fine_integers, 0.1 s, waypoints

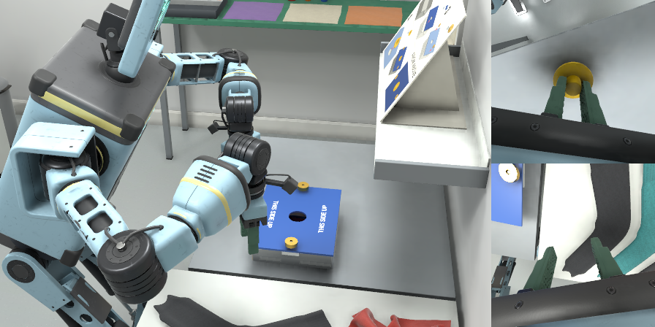R 443 -259 187, 0 0 -100, 38 -93 0, 50. L 362 189 46, 0 0 -100, 55 83 0, 21. Base. Camera 597 -1306 1041, -13 84 -53, 99 13 -2
44334,-25940,18655,30825,6052,-9,4980,36169,18862,4598,9091,30068,-4,2054,0,0,0

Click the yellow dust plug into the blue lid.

44363,-25906,18686,30847,5924,-11,4980,36655,18172,7911,9100,30080,-15,82,-5,10,3
